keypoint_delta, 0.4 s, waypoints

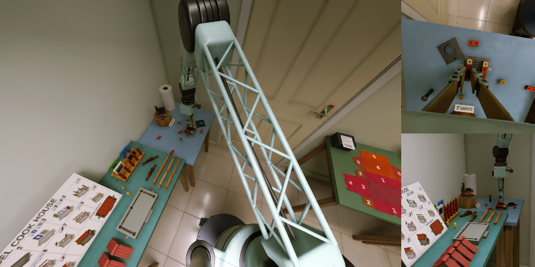R -81 880 710, 1 100 -1, -35 -1 -94, 16. Camera 944, 0 82 57, 100 0 0

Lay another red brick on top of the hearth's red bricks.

R500505499498500495503500509
